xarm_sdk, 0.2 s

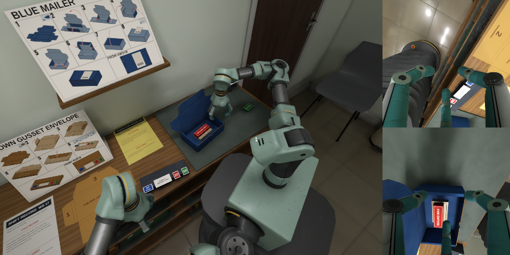R 394 -317 125, 5 -1 -100, -80 60 -5, 76, tips 0 -47 147, 40 23 147, -40 23 146. L 332 296 182, 0 0 -100, 82 58 0, 51, tips 0 34 146, 29 -17 146, -29 -17 146. Base. Camera 59 309 862, 42 -48 -77, -80 -59 -6
right.set_servo_cartesian([394.3, -317.0, 124.5, -177.3, 1.6, -126.8])
right.set_gripper_position(456)
right.move_thumb(0.0, -46.5, 147.0)
right.move_index(39.8, 22.8, 146.6)
right.move_middle(-39.5, 23.4, 146.1)
left.set_servo_cartesian([332.5, 296.2, 181.7, 179.8, 0.2, 125.2])
left.set_gripper_position(306)
left.move_thumb(0.0, 33.7, 146.4)
left.move_index(29.0, -16.7, 146.3)
left.move_middle(-29.0, -17.0, 146.4)
base.move(0.0, 0.0, 0.0)

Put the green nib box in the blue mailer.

right.set_servo_cartesian([370.3, -384.7, 125.2, -178.8, 1.4, -146.1])
right.set_gripper_position(460)
right.move_thumb(0.0, -46.3, 147.0)
right.move_index(40.1, 22.9, 146.7)
right.move_middle(-39.4, 23.1, 146.3)
left.set_servo_cartesian([332.7, 296.0, 181.7, 179.8, 0.2, 125.2])
left.set_gripper_position(309)
left.move_thumb(0.0, 33.5, 146.3)
left.move_index(29.3, -16.8, 146.3)
left.move_middle(-29.2, -17.2, 146.4)
base.move(0.1, 0.0, 0.0)
